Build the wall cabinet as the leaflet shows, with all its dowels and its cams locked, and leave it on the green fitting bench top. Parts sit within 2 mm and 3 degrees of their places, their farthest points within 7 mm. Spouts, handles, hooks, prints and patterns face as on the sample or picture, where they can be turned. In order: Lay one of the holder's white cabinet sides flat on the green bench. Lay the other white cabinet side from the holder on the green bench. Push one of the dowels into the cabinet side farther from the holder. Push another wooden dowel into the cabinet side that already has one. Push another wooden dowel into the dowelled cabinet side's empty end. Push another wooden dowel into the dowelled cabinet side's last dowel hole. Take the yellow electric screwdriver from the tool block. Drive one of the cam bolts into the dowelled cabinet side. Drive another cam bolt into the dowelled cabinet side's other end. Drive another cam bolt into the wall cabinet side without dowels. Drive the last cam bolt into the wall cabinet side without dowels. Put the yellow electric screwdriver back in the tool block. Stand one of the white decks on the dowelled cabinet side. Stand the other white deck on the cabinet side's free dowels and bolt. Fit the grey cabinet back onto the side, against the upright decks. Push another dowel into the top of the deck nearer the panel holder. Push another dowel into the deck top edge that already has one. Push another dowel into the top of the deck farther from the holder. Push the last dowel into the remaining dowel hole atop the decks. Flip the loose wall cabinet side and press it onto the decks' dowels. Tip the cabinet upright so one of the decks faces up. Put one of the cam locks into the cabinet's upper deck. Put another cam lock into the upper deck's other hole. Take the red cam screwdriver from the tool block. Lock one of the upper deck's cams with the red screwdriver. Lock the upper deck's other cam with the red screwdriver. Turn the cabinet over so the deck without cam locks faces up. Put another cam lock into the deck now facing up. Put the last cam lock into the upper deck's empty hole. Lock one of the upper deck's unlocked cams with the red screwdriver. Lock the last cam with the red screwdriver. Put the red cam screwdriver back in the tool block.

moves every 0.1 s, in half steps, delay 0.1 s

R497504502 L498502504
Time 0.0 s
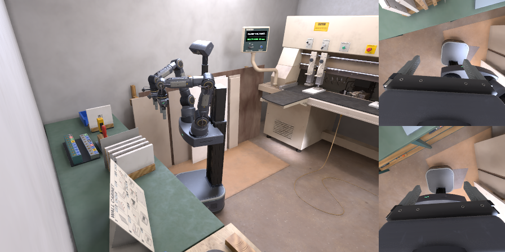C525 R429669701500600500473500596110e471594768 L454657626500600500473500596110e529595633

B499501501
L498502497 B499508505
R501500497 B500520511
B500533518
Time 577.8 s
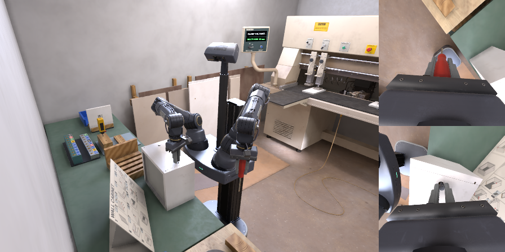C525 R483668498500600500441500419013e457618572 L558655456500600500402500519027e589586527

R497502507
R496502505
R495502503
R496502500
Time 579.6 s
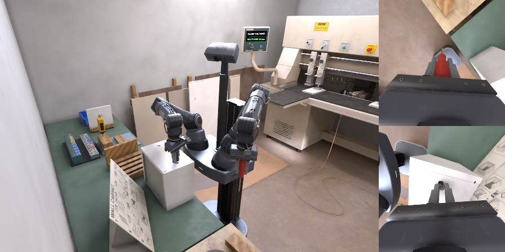C525 R482668498501600500441500419013e457618572 L558655456500600500402500519027e589586527

R504502500
R507502500
R508502502
R507502503
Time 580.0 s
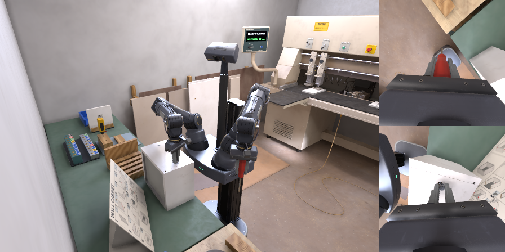C525 R483668498500600500441500419013e458618572 L558655456500600500402500519027e589586527

R508502505
R507502507
R505502508
R504502510
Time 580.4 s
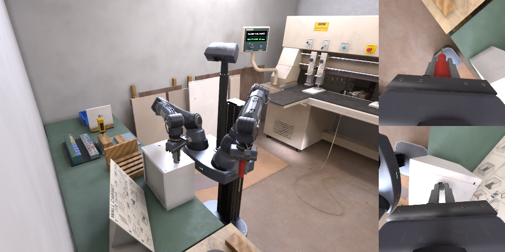C525 R484668498500600500441500419013e458618572 L558655456500600500402500519027e589586527

R501502509e491506501
R499502510
R496502509
R494502506
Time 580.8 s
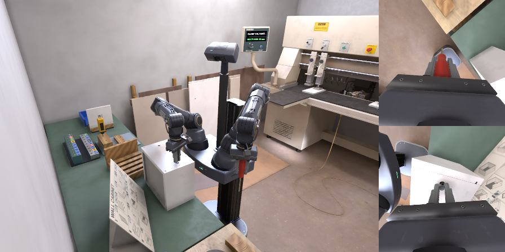C525 R484668499500600500441500419013e456618572 L558655456500600500402500519027e589586527

R493502504
R493502504
R494502501
R494502499
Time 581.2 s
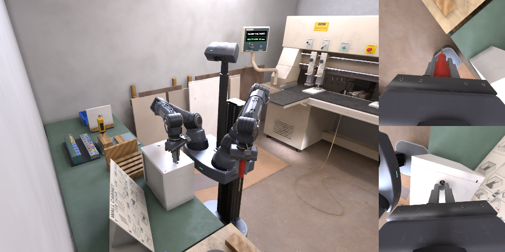C525 R482668499501600500441500419013e456618573 L558655456500600500402500519027e589586527

R498502497
hold
R504504500
R507504503
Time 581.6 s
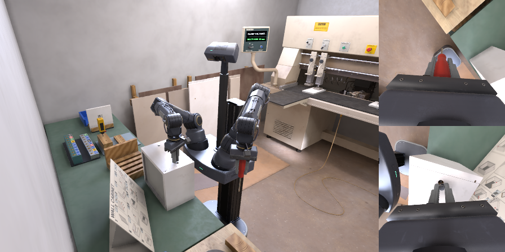C525 R482668499500600500441500419013e456618572 L558655456500600500402500519027e589586527

R507506503
R504508502
hold
hold
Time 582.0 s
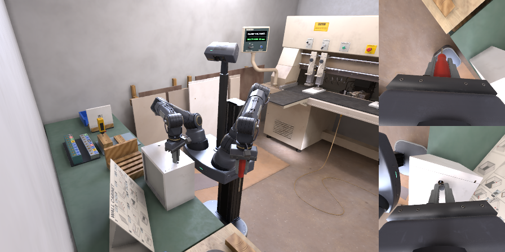C525 R482668499500600500441500419013e456618572 L558655456500600500402500519027e589586527

R504508502
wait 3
R503498501
R503490501
R506488499
R511492498
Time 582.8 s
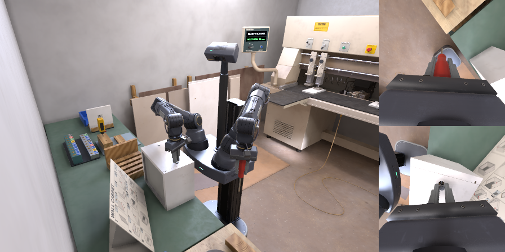C525 R483668498500600500441500419013e457618572 L558655456500600500402500519027e589586527

R509502499
R504508502
R500512504
R499510503
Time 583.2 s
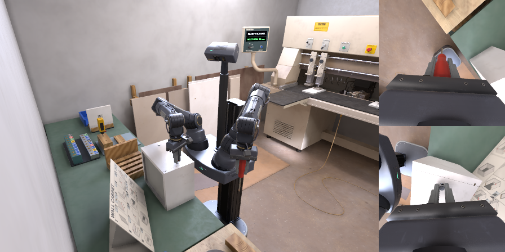C525 R484668498500600500441500419013e458618571 L558655456500600500402500519027e589586527

hold
R499502503
hold
hold
hold
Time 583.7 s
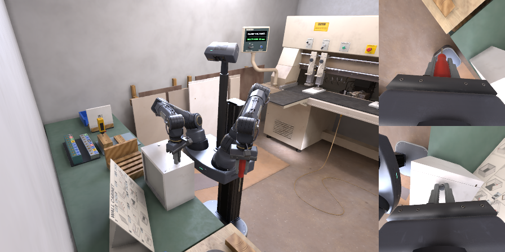C525 R484669498501600500441500419013e457618571 L558655456500600500402500519027e589586527

R499500503500500500511
hold
hold
hold
R502498503
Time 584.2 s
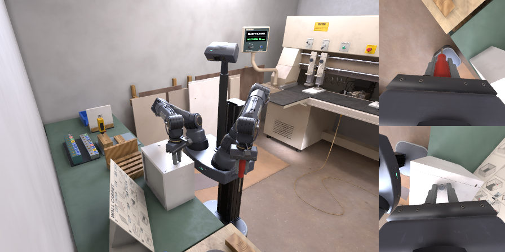C525 R484670497501600500441501419024e457619571 L558655456500600500402500519027e589586527

hold
R502486503 L492494510500498500500
R500468504 L476490518500492500500
R497460514500508500500 L454482529500486500500
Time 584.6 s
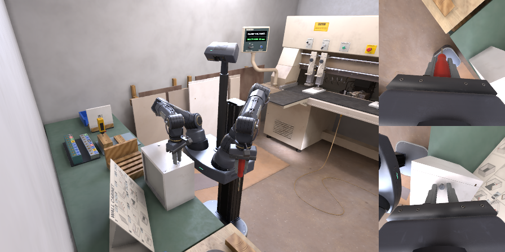C525 R484668497501600500441501419024e458618571 L556654457500600500402500517027e589586527

R489466531500520500500 L433476540500480500500
R479474553500536500500e479478549 L416472547500476500500
R472480576500550500500e470472573 L411470551500474500500
R468482596500560500500e471462596 L408468553499474503500
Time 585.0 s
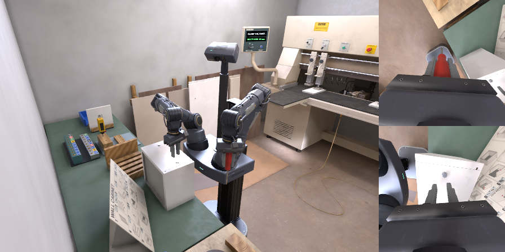C525 R481661505501600500426501432024e456614577 L541650465500600500400500502027e590586527

R466488611500562500500e478454615 L410468552499472503500
R466494623500562500500e488454628 L411468551500472500500
R466500630502560499500e503454640 L410468552500472500500
R467506632502556499500e524456641 L411470551501474502500
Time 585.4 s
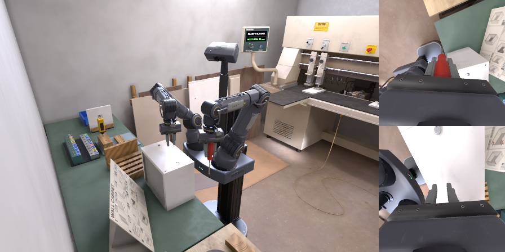C525 R474659530500600499404500473024e452604601 L521643475501600500402500481027e586586521

R468512631502554499500e546458638 L413472550501474502500
R472516628502554499500e575458635 L413470550500474500500
R472520633502554499500e612452626 L409468550500472500500
R475522626500548500500 L418472546501474502500
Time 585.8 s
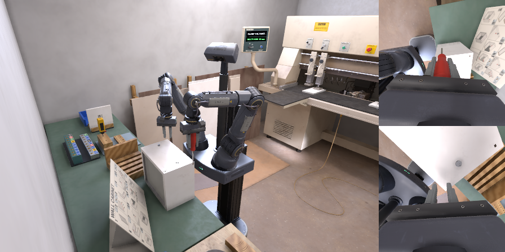C525 R467663557501600499401501513024e462595632 L502637486501600500407501463027e577587512

R476526621500546500500 L427476541501478502500
R479528614503544501500 L443484533498482501500
R479530617503546501500 L460498523498486501500
R479534621500548500500 L478508514
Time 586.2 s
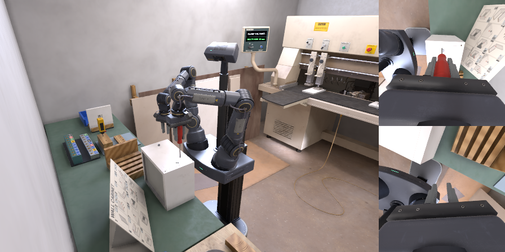C525 R462669583501600500411501546024e499585645 L487633494500600500414500449027e564588506

R481542628500552500500 L493506507501498502500
R483548624503550501500
R485554623503552501500
R485558620503552501500
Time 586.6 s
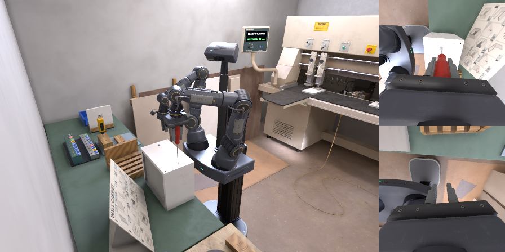C525 R457679609501600499435501576024e520584639 L485634495500600500415500447027e562588505

R488564621503554501500
R492572616503556501500
R496582611503558501500
R500588602502558499500
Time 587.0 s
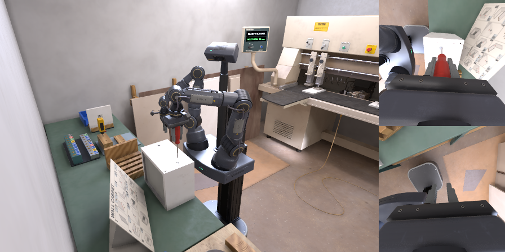C525 R455693634500600499471501596024e516583635 L485634495500600500415500447027e562588505

R505590587502556499500
R507584568503552501500
R508566547503540501500
R506544529502526499500
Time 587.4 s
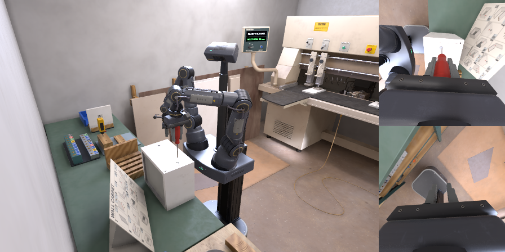C525 R456711651500600499511501599024e496584641 L485634495500600500415500447027e562588505

R503520512
hold
hold
hold
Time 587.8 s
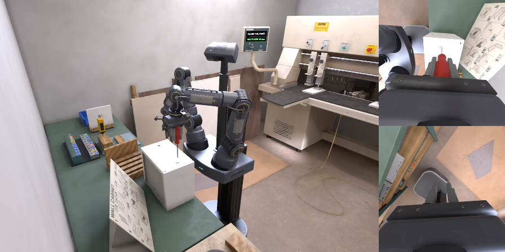C525 R457715653501600500519500598024e490586645 L485634495500600500415500447027e562588505

hold
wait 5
R503500498
L504498500
hold
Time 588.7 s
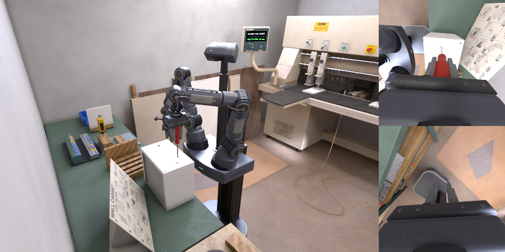C525 R457716653501600500518500598024e490586645 L485634495500600500415500447027e562588505

hold
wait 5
L501502502
L500512507
L497522511
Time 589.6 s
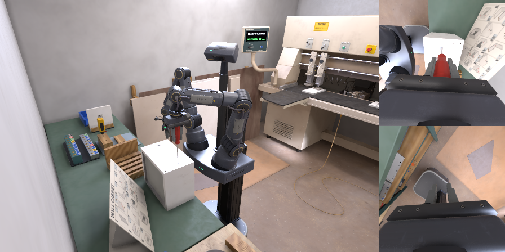C525 R457716653501600500518500598024e490586645 L485634495500600500415500447027e562588505

L497526514500498500500
L497526511
L500522507
L502518503
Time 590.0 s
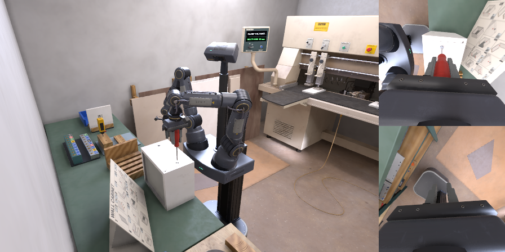C525 R457716653501600500518500598024e490586645 L484640498500600500416500446027e562588505

L503514501
L503514501
L502514499
L502512499
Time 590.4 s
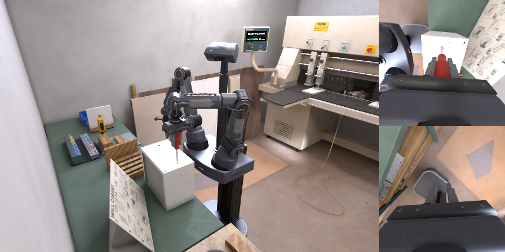C525 R457716653501600500518500598024e490586645 L484644498500600500416500446027e562588505

L502510499
hold
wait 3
L502510499500516500500
L502510499500536500500
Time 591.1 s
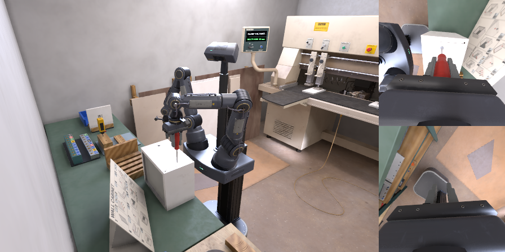C525 R457716653501600500518500598024e490586645 L484644498500600500416500446027e562588505

L503510501500564500500
L503510501499590498500
L503510501499602498500
L502510499502602499500
